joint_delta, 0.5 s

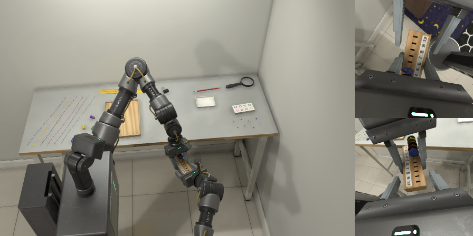R joints 79 -3 -72 78 -57 19 -121, 440 224 116, -36 77 -53, 91 42 0, 76. L joints -39 131 38 134 -41 11 -75, 424 260 113, 15 -32 -93, -91 -42 0, 49. Torso joints 599. Camera 328 -728 1519, 6 67 -74, 100 -9 -1

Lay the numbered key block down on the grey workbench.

R538549551584466512571500 L513478485496488499502490
